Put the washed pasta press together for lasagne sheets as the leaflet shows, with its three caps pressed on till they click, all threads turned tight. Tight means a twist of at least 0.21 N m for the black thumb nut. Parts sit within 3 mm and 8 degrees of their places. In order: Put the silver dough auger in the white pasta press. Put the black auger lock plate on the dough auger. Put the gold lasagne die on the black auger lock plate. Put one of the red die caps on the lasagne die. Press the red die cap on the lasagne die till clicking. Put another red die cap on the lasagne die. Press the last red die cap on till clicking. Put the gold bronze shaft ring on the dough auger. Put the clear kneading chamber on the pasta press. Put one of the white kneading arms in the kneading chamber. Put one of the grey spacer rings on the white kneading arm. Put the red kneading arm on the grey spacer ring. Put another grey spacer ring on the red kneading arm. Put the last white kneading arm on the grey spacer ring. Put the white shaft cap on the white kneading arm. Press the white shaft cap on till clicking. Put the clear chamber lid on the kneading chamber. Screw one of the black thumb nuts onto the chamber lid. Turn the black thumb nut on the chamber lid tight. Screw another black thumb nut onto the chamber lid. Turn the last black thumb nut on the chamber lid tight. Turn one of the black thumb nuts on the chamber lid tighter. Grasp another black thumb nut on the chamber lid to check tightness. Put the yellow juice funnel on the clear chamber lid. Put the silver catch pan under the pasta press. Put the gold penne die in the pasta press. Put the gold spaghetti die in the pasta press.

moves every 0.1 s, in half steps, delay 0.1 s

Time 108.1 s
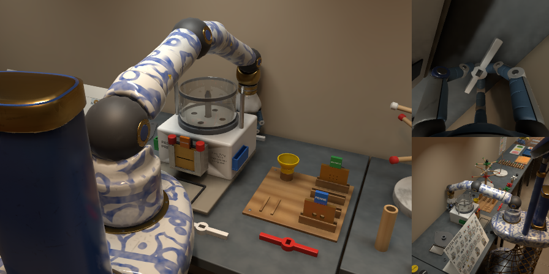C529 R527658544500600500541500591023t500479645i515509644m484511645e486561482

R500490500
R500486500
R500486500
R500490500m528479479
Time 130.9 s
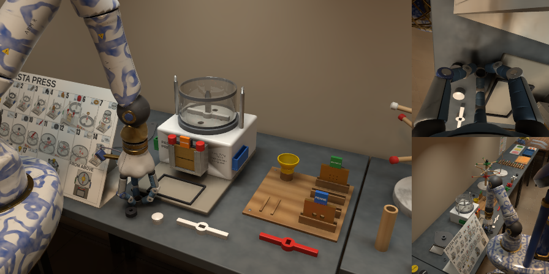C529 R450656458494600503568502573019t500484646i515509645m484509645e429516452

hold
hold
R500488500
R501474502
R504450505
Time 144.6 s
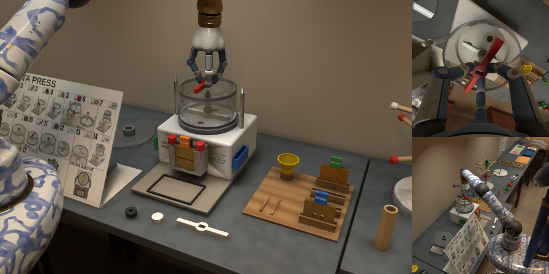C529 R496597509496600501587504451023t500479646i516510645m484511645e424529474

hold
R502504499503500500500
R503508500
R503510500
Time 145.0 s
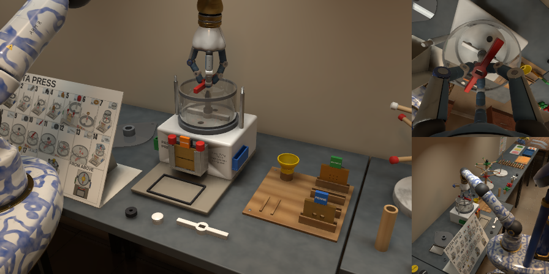C529 R496597509496600502587505451023t500479646i515510645m484510645e425529474

R501512502502498499500
R501516502
R500520500
R500526500
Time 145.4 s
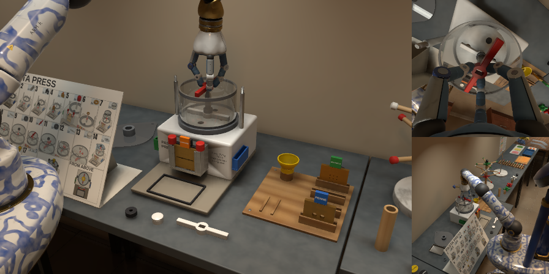C529 R496600509497600503587505452023t500479646i515510645m484510645e425529474

R500530500
R500540500
R500548500
R500544500
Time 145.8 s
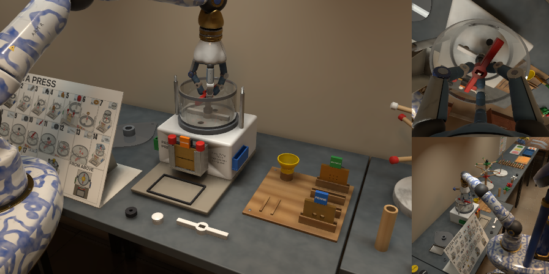C529 R497608509496600503587505452023t500479646i515510645m484510645e425532476

R499534498
R499518498
Rt499527484i472482480
hold
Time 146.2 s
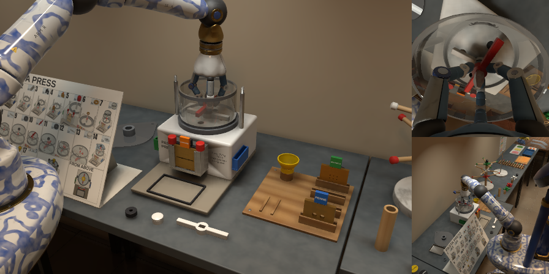C529 R496614509497600503587504452023t500479646i515510645m484510645e425533476

hold
Rt500515494i485490492m516488491
Rt500500501i499500500m501500500
Rt500499500i501500500m499500500
Rt500499499i501501500m499501500
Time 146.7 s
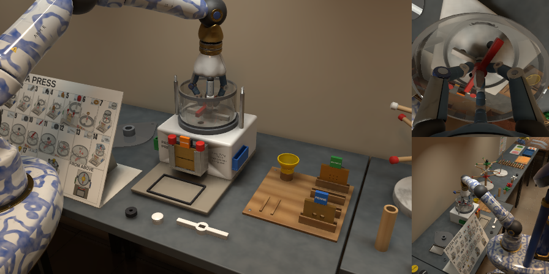C529 R496614509497600503587504452025t500478647i516510646m484511646e425533476

Rt500499499i501501500m499501500
Rt500498499i502501499m498501499
R500492500t500495500i507503500m493503500
R502482499t500495500
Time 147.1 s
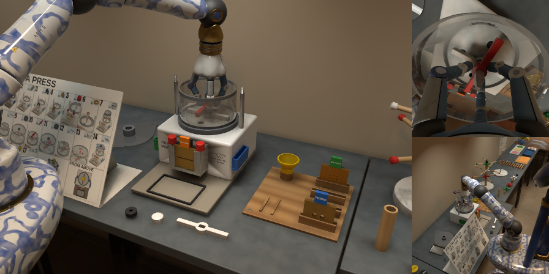C529 R496614509496600503587505452030t500475646i519512646m482512645e425532476

R502478499t500498501i505502501m495502501
R502480499
hold
R500496500
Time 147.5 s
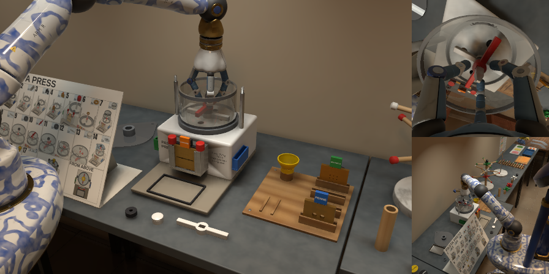C529 R497610509497600503587504452041t500471647i524514646m476515646e425531475

hold
hold
Rm499500500
Ri501500500e509494488
Re515486476
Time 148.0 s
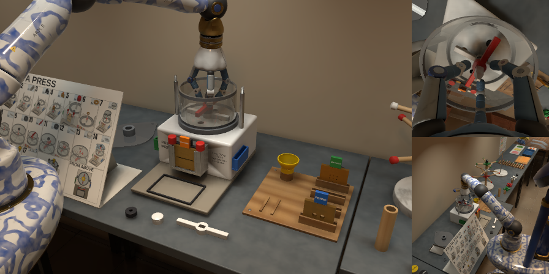C529 R497610509497600503587504452041t500472647i524514646m475515646e425531476

Re518484471
Re518486471
R500498500
hold
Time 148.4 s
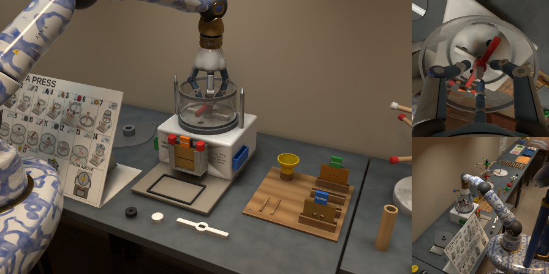C529 R497610509496600503587505452042t500472647i525514646m475515646e429529470

hold
hold
R500488500i499500500m501499500
R498472501500498500500
R489450506500494500500
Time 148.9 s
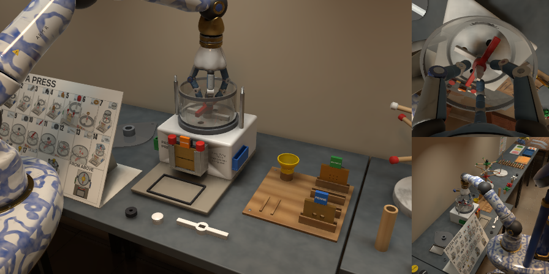C529 R497609509496600503587505452042t500472647i525514646m475515646e429528469

R479432511500490500500
R454424523500486500500
R432432532500482500500
R412456540499482498500
